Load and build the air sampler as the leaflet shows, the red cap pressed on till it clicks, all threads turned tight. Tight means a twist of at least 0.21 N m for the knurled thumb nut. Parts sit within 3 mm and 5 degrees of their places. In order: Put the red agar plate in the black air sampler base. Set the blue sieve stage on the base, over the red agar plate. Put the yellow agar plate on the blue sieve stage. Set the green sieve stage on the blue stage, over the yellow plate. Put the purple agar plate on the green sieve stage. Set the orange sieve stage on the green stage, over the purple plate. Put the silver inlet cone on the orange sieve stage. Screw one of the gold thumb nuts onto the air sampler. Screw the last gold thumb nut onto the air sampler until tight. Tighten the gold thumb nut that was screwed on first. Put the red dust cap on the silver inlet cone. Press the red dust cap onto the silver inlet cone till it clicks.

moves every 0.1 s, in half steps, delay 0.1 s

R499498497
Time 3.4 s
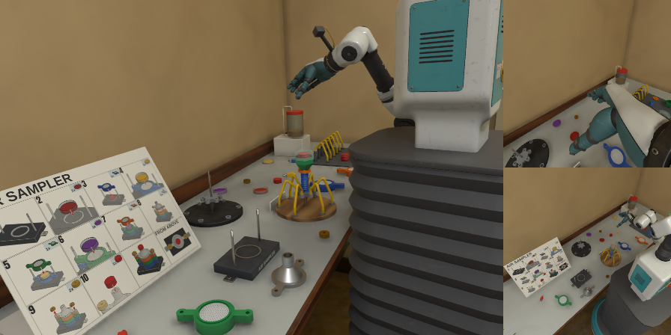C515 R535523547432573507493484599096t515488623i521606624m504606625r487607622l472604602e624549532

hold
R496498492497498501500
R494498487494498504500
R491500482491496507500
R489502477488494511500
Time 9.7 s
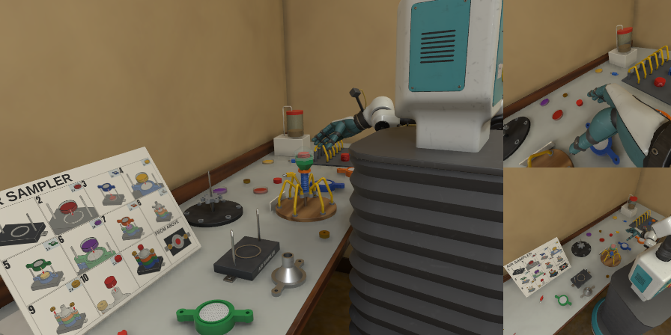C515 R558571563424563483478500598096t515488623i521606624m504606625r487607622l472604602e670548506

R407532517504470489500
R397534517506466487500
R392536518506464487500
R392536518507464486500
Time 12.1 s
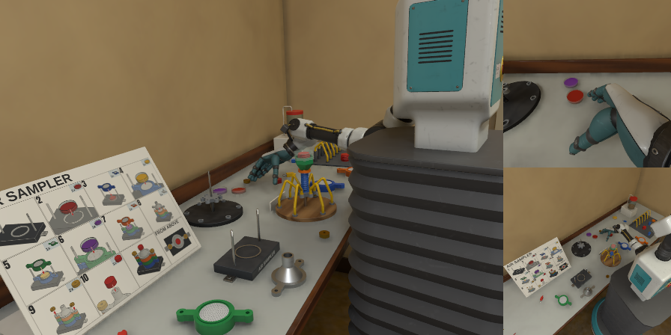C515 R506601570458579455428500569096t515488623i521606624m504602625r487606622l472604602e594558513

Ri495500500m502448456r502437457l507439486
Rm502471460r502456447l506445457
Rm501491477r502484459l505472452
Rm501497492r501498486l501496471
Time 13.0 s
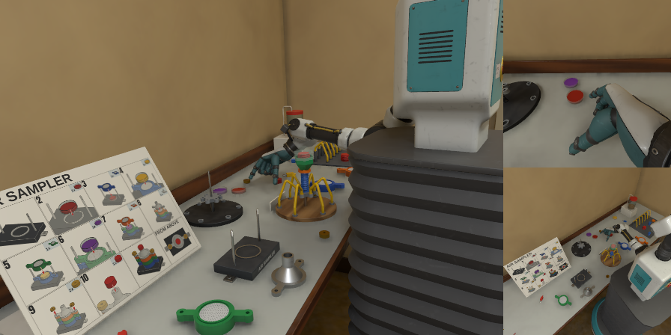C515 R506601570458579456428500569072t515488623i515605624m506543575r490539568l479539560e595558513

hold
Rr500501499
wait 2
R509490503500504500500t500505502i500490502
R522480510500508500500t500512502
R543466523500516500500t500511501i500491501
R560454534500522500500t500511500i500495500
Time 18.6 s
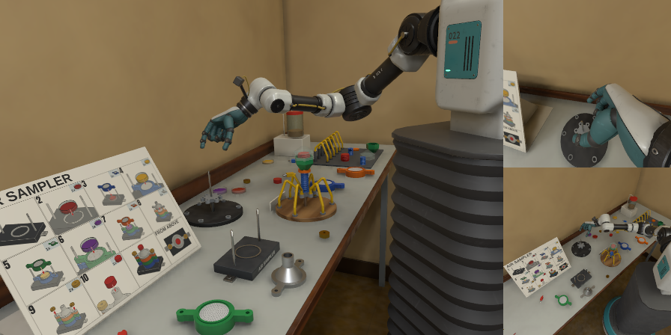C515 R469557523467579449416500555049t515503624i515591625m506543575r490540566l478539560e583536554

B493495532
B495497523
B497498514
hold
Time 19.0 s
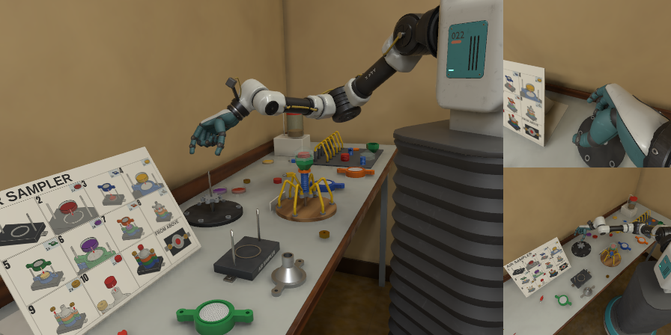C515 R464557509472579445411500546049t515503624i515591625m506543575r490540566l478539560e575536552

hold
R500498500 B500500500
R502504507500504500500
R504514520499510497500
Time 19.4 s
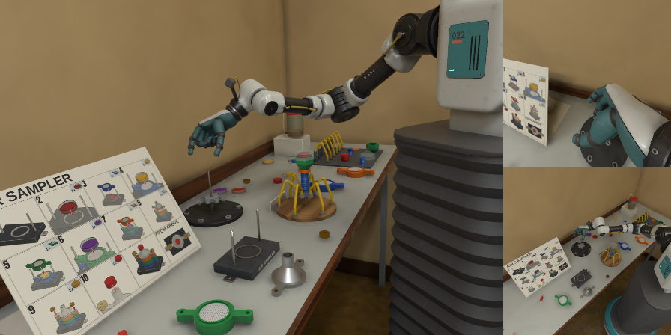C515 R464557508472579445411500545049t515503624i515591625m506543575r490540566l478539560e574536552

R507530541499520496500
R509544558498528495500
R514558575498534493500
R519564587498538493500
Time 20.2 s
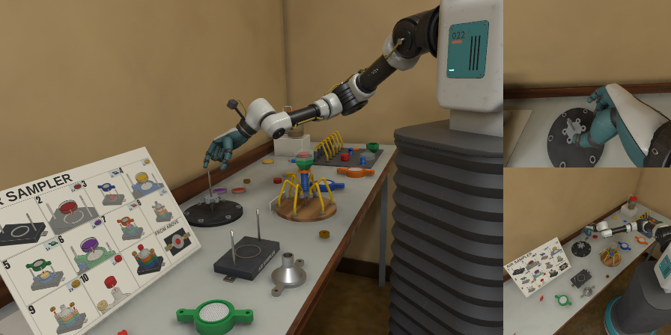C515 R468576534458580457434506575049t515503624i515591625m506543575r490540566l478539560e583532560

R539550596504536501500
R541548595503534503500
R547544597504532506500
R546542592504528506500
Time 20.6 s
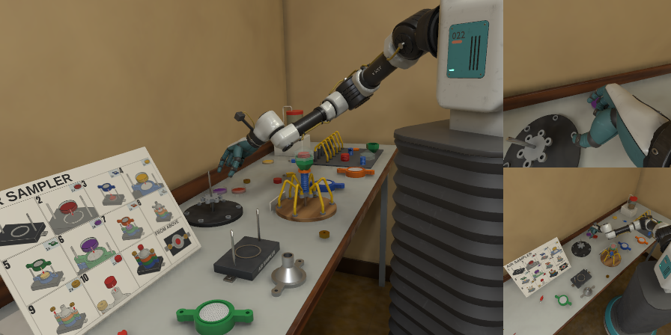C515 R475587554449580470454504589049t515503624i515591625m506543575r490540566l478539560e588528564

R540542573504522506500
R530546553502516505500
R518540527
R507532511
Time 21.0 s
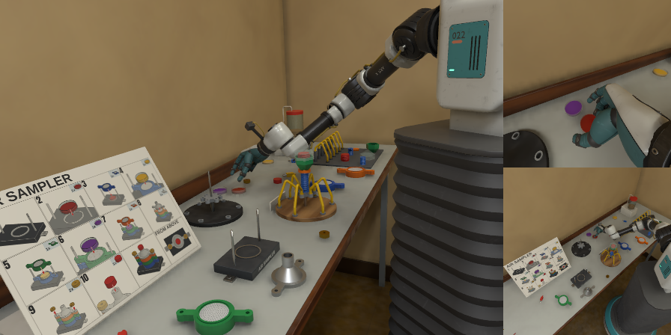C515 R483597570442579480468500595049t515503624i515591625m506543575r490540566l478539560e593529564

R502520501
R501510496
R501502496
hold
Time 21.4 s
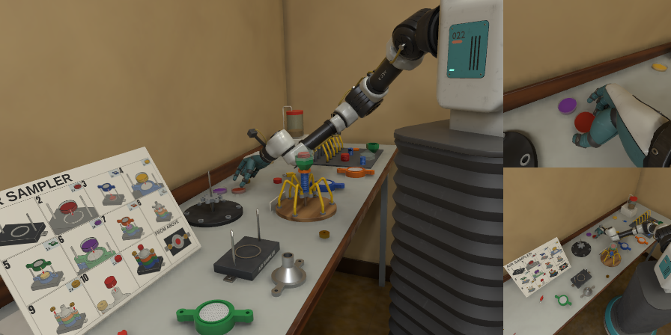C515 R484602571441579481469500595049t515503624i515591625m506543575r490540566l478539560e595535561

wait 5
R499496497
hold
hold
hold
R500504500
R500514500
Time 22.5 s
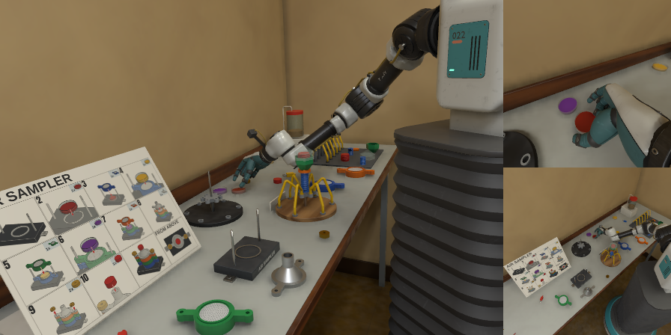C515 R484602571441579481469500595049t515503624i515591625m506543575r490540566l478539560e595535561

R500522500500502500500
R499524497
R499522497
R499516497
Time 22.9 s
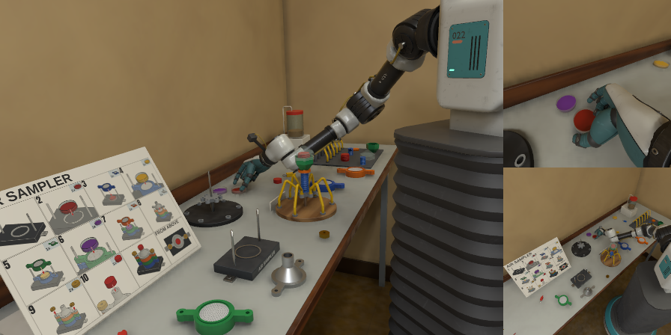C515 R483606572441579481470500595049t515503624i515591625m506543575r490540566l478539560e595540557

R501508498
hold
hold
Rt500507500i500494500
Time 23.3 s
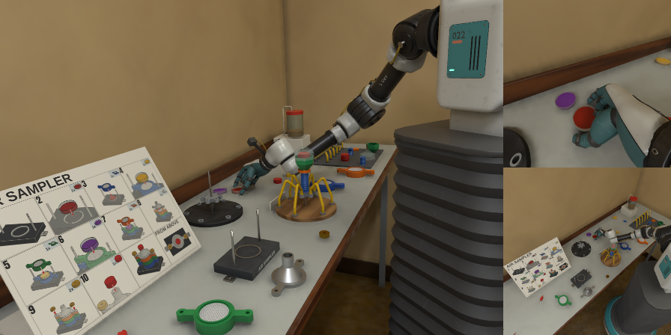C515 R483609572441579481470500595049t515503624i515591625m506543575r490540566l478539560e595543555

Rt500513500i500488500
Ri500488500
Rt500506500i500493500
Rt500503500i500496500m500500499r500500499l501500499
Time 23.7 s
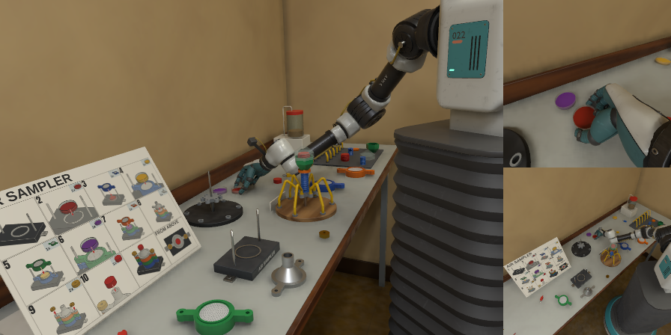C515 R483609572441579481470500595033t515513624i515580625m506543575r490540566l478539560e595543555

Rt500509499i501491499m500500497r500500497l501500497
Rt500514498i501487498
Rm500500497r500500497
Rt501515498i501485498m500500497r500500497l501500497
Rm500500497r500500497
Rm500500497r500500497
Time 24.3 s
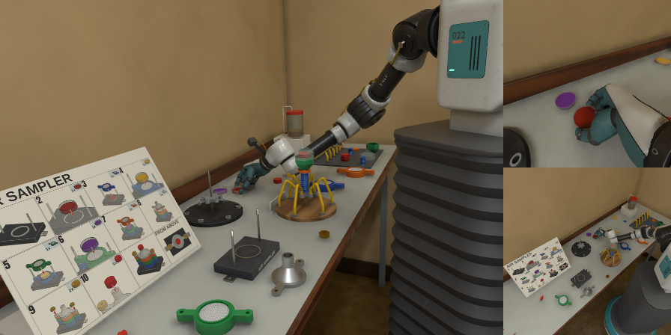C515 R483609572441579481470500595031t515515624i515579625m506544571r490540563l479539557e595543555

Rm500500497r500500497l500500498
R501490498
R501478498m500500497r500501497l500500498
R500460494
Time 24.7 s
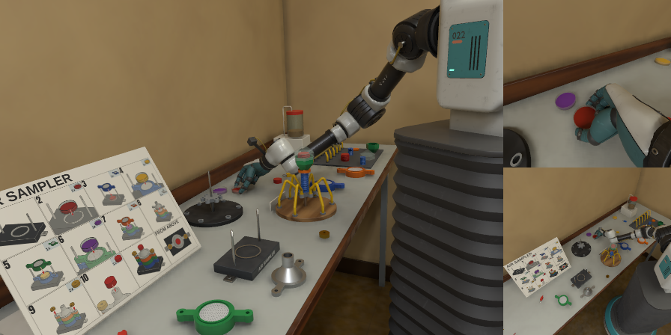C515 R483608572441579481470500595031t515515624i515579625m506544567r490540559l479539554e595543555

R497440484498500499500m500500497l500501498
R490430463492498497500
R482428435485498495500m500501498r499501499
R477428414479498493500
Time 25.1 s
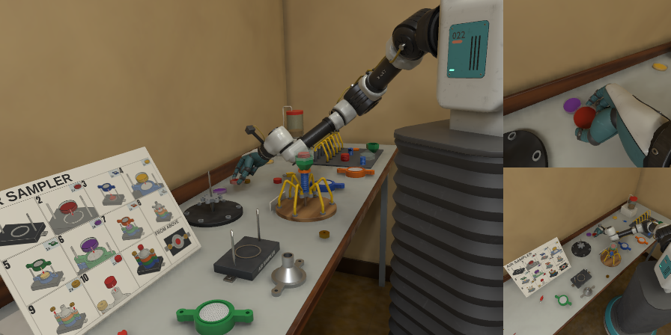C515 R482597567442578478470504595031t515515624i515579625m506544564r491541557l479540552e594533562

R476428405477498492500m500501499r499501499l500501499
R474428402477498492500
R474428404477500492500
R478426406479500495500r500502500l500501500
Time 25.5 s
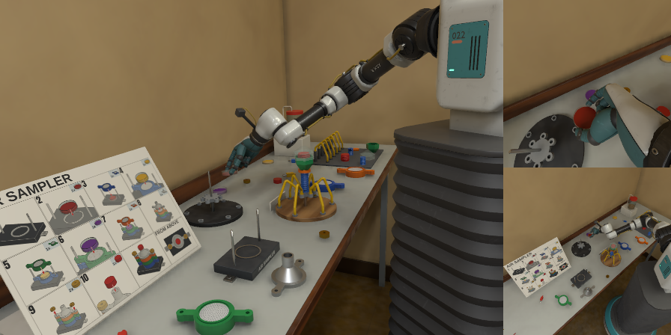C515 R477583548446577466470520593032t515515624i515578625m506545563r490542556l478541551e587523566

R482426405480500495500
R491424404482502498500
R505422406485504499500
R520416412492508504500
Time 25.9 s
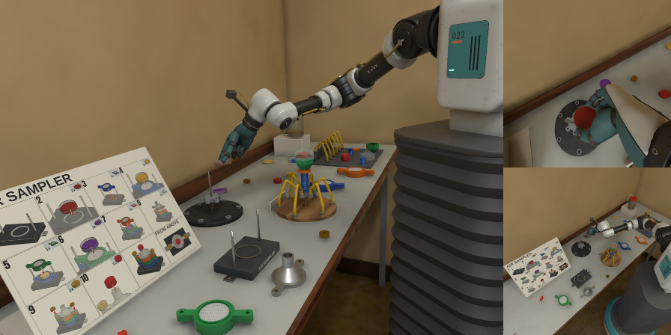C515 R474569529447573457472533590032t515515624i515578625m506545562r490543556l478542551e581527562

R537416418497512508500
R547420425502516511500
R552428435506516513500
R549436443509518511500
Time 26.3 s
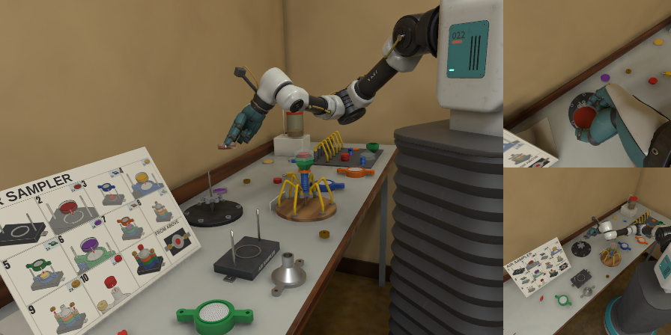C515 R481553514439569461478532592032t515515624i515578625m506545562r490543556l478542551e579538553

R542452453509522510500
R533466459508526507500
R525482464507530505500
R508504475504536501500
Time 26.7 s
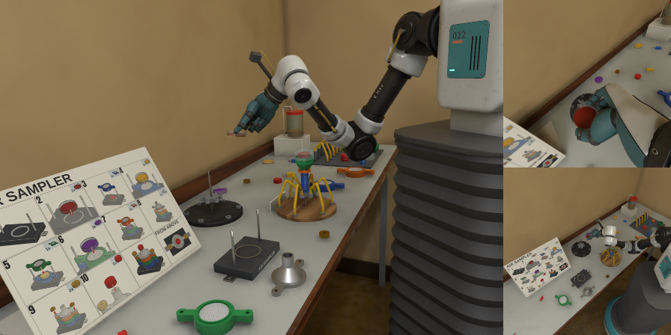C515 R489544506430567474490527596032t515515624i515578625m506545562r490543556l478542551e576561521

R491528489503540497500
R477548500504542495500
R468558508503542492500
R462562512503540492500
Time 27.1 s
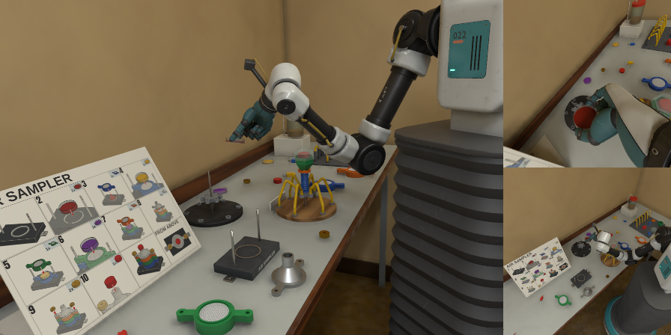C515 R486550505428569495517525595032t515515624i515578625m506545562r490543556l478542551e574565498

R461558514503538491500
R465550515512534485500
R469538517517526481500
R476522515522512480500
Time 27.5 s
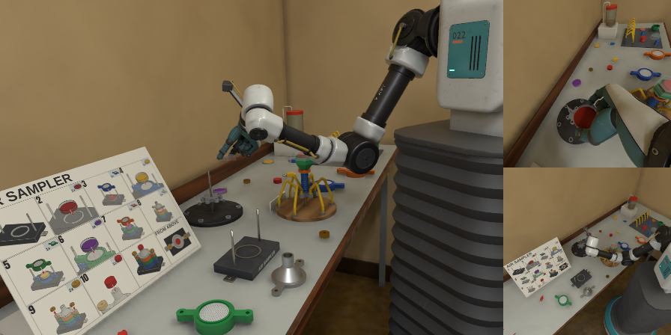C515 R479562509435575516542517589032t515515624i515578625m506545562r490543556l478542551e568562492

R485508514519504483500
R493498508515498488500
R498494506509498493500
R501496503506498496500
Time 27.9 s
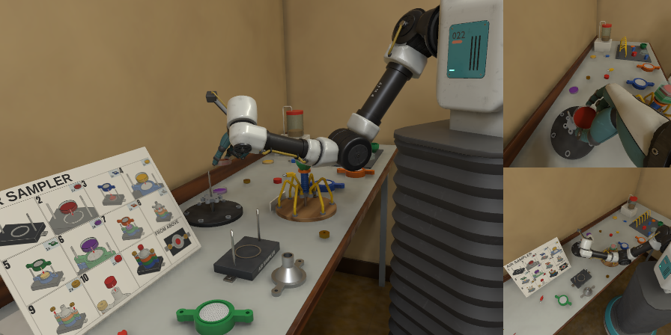C515 R476564512444579527546502589032t515515624i515578625m506545562r490543556l478542551e563558490

hold
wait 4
R505496498
hold
R504498499
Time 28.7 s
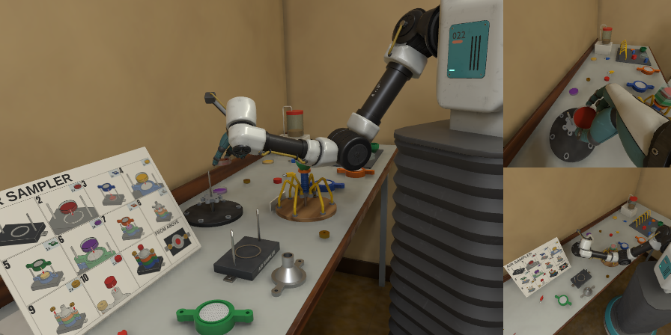C515 R476564512445579528545500589032t515515624i515578625m506545562r490543556l478542551e562558489

hold
hold
hold
B501505500
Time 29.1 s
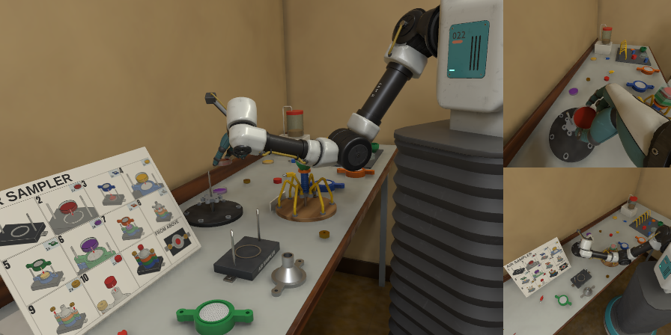C515 R476565512445579528545500589032t515515624i515578625m506545562r490543556l478542551e563558490

B502515499
B503529497
B504541496
B506552496
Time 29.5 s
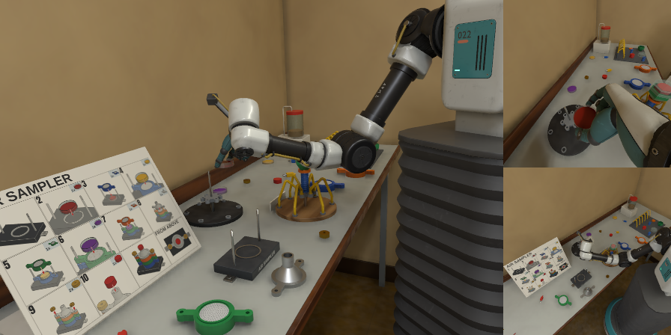C515 R478565506445579528546500589032t515515624i515578625m506545562r490543556l478542551e565558483

B507559496
R501496498 B507561495
B507560495
B507556496
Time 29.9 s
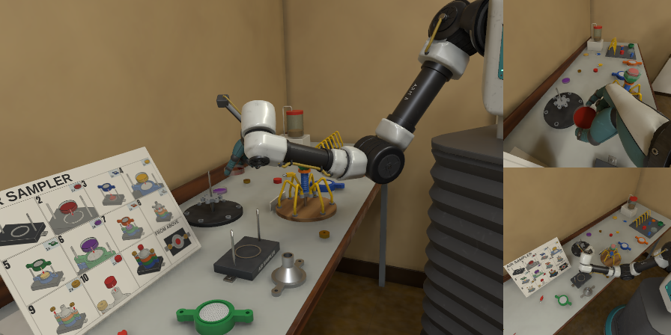C515 R487564482446579529547500588032t515515624i515578625m506545562r490543556l478542551e572558461

B506549496
B504538497
B503527498
B502513499
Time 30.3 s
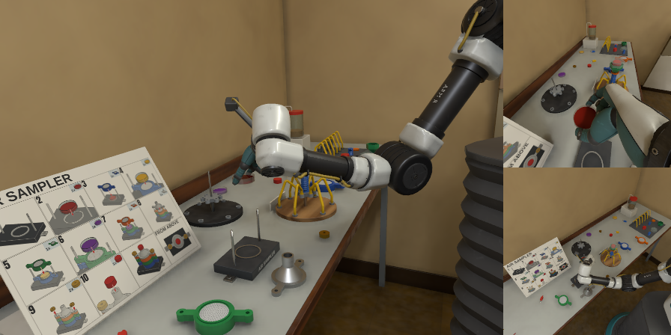C515 R492564464446579530548500588032t515515624i515578625m506545562r490543556l478542551e578558441

hold
hold
hold
hold
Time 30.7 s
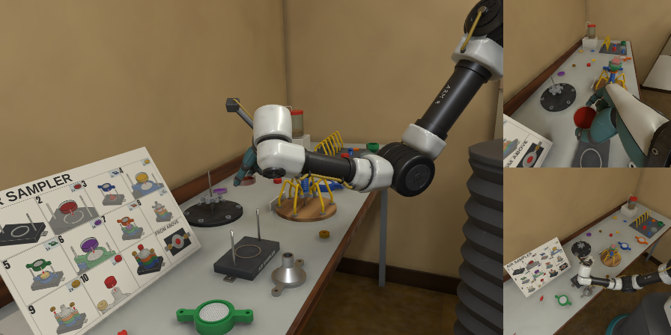C515 R492565464446579529548500588032t515515624i515578625m506545562r490543556l478542551e578558438

hold
hold
hold
hold
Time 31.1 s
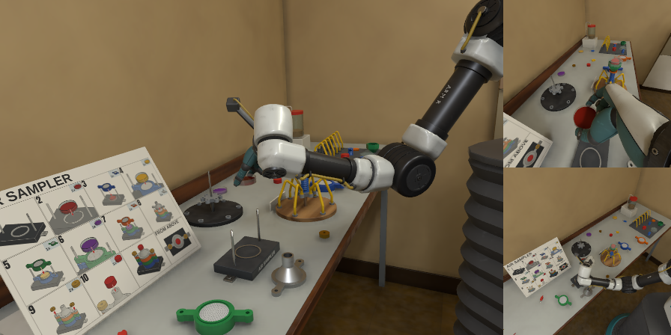C515 R493564463446579530548500588032t515515624i515578625m506545562r490543556l478542551e578558438

R503504491
R508514477
R513532451
R516548436
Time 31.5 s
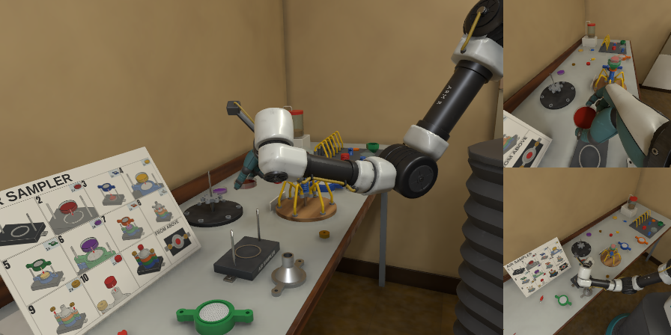C515 R493567460446579529548500588032t515515624i515578625m506545562r490543556l478542551e579559436

R515560427
R512566434
R504568457
R495568484
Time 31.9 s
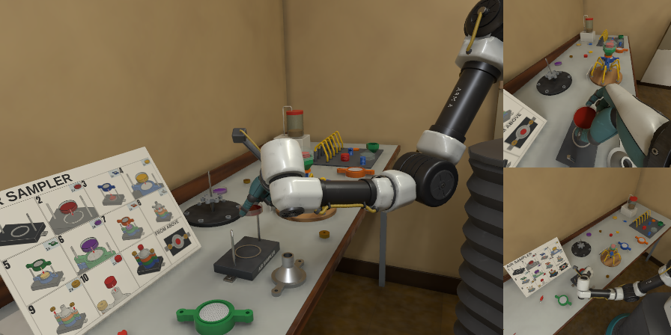C515 R495579447446579530548500588032t515515624i515578625m506545562r490543556l478542551e584560426

R489568501
R487564506
R489550507
R494534504
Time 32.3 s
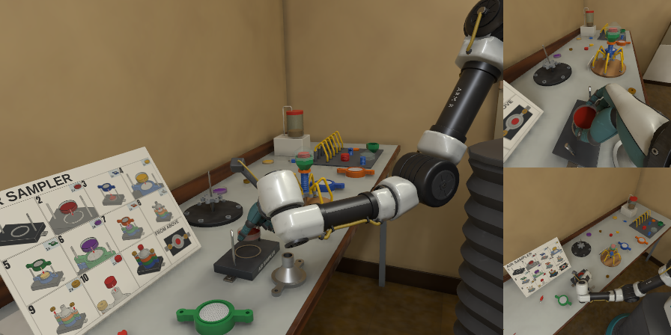C515 R493593447446579530548500588032t515515624i515578625m506545562r490543556l478542551e584560425

R497520501
R500510500
R500502500
hold
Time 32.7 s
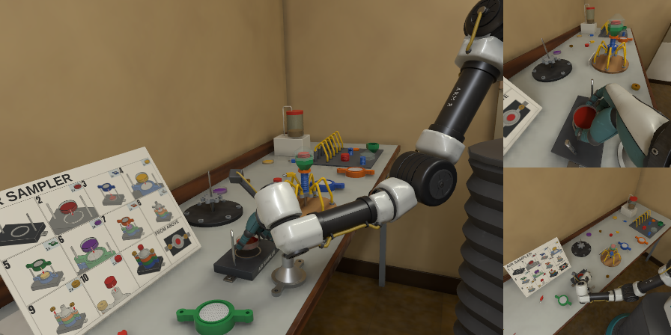C515 R492598448446579530548500588032t515515624i515578625m506545562r490543556l478542551e583560426

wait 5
R503504499
R502512501
R502518501
R502518501
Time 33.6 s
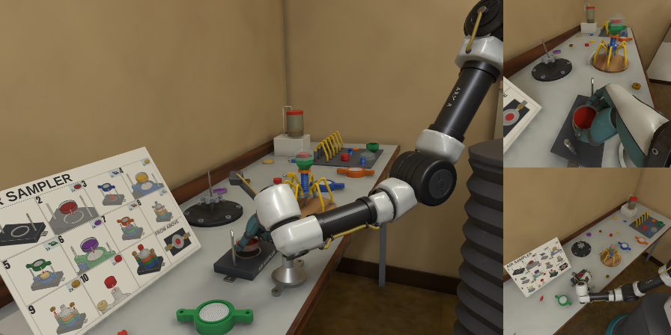C515 R492599448446579530548500588032t515515624i515578625m506545562r490543556l478542551e583560426

R503514499
R503510499
hold
R503500499
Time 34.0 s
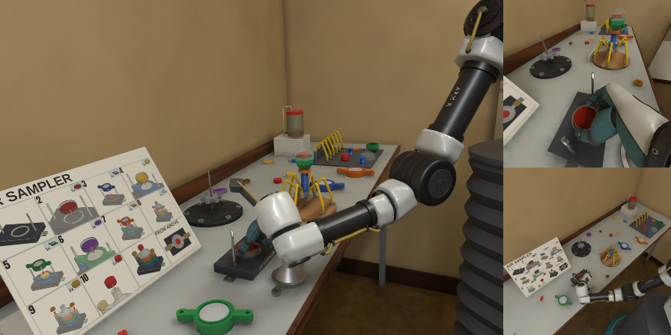C515 R492603448446579530548500588032t515515624i515578625m506545562r490543556l478542551e583560426

hold
hold
Rt501508499i501493499
Rt499500500i499500500
Rt500498500i500502500
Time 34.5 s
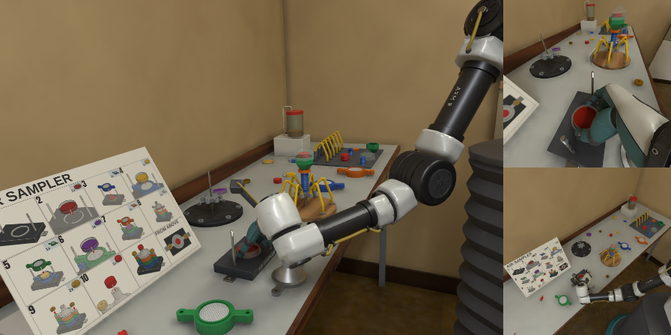C515 R492603448446579530548500588032t516515624i515579625m506545562r490543556l478542551e583560426

Rt500496500i500504500
Rt499492500i500508500m500499503r500499502l500499501
Rt499491500i500508500m500499507r500498506l501498505
Rt499492500m500499509r500499504l500499503
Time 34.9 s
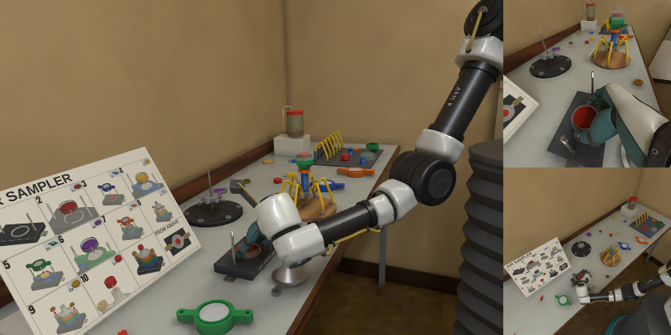C515 R492604448446579529548500588038t516511624i515583625m506545563r490543557l478542551e583560426

Ri500502500m500499507r500497504l501498506
R503490499t499497500i500499500m500500505r500499504
R503478497r500498504
R505456498t500504500i500495500r500500503l501500502
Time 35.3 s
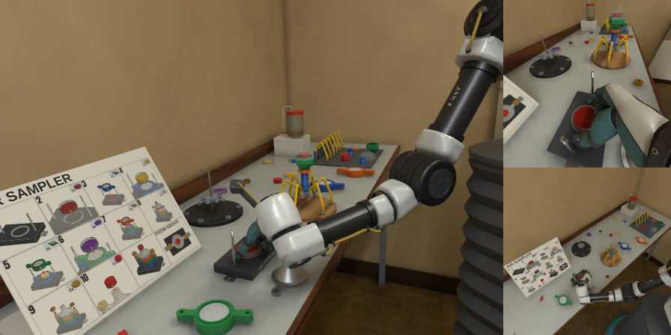C515 R492603448446579529548500588047t515503624i515589625m506543572r490540562l478539557e583560426

R506430496501498498500t501511500i501491500m500500499r500501500l500501500
R494412500496492492500t500503500i500498500m500500501r500500501l500500501
R470406507493484485500i500503500r500500501
R448408522491478478500
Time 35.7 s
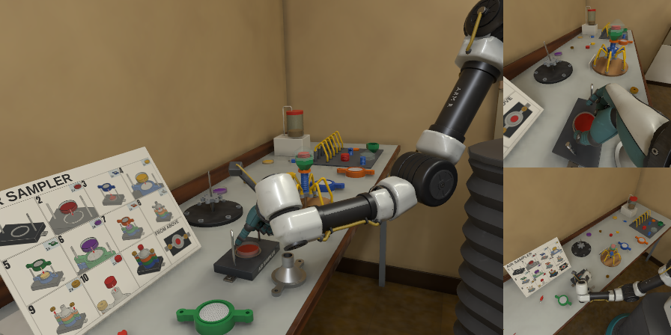C515 R492592447447580528546500589038t515510624i515582625m506543573r490541565l478539559e583560426

R434414537491474476500
R426422555491476476500
R423432569493480478500i500501500
R430442573495484484500
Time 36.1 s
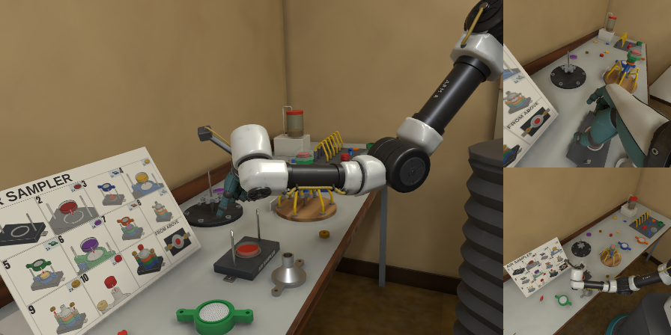C515 R480576454457589514531500595043t515506624i515587625m506543574r490540566l478539559e570551432

R435448571496484486500
R448458558498486489500
R465470539499492491500
R483482519499496496500
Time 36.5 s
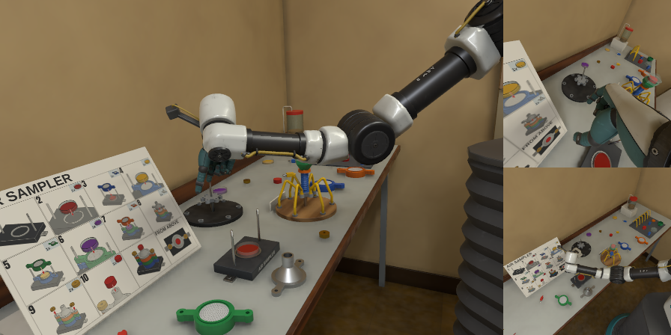C515 R466566468466594507521500598044t515506624i515587625m506543574r490540566l478539559e557538439

R494488506
hold
hold
hold
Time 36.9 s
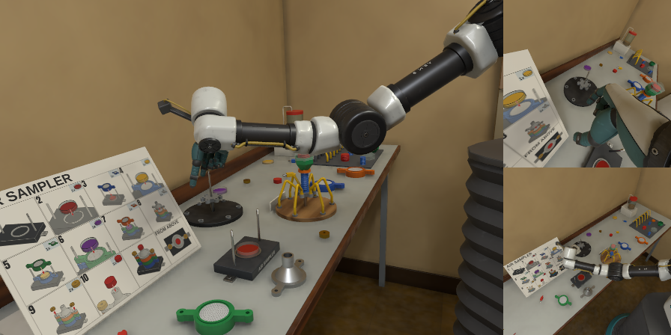C515 R464564470468595506519500598044t515506624i515587625m506543574r490540566l478539559e554534440

B497497497
B491491492
B484484487
B477479483
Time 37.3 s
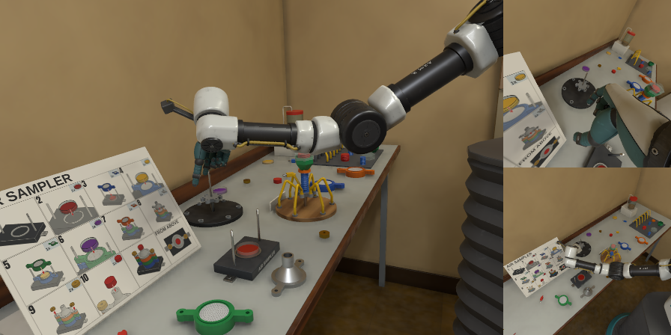C515 R466565475468595507520500598044t515506624i515587625m506543574r490540566l478539559e556534443

B472475479
B470473476
B469471475
B469471475
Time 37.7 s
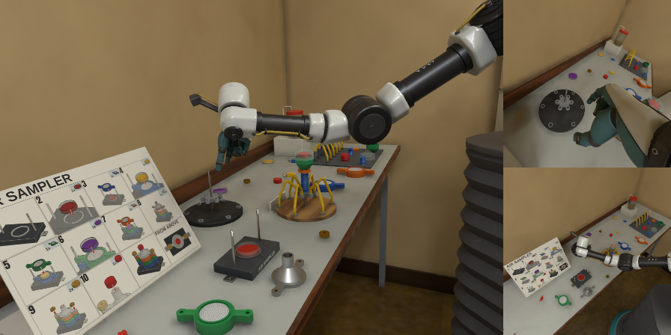C515 R480564503469595509527500596044t515506624i515587625m506543574r490540566l478539559e566534462

B471473476
B474476479
B478480483
B485486487
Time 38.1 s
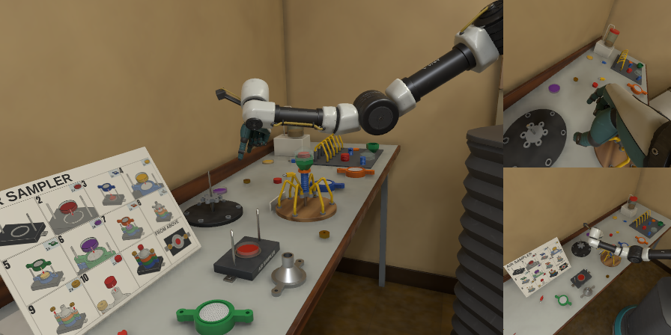C515 R494565529469595511533500594044t515506624i515587625m506543574r490540566l478539559e578534482

B491492492
hold
hold
hold
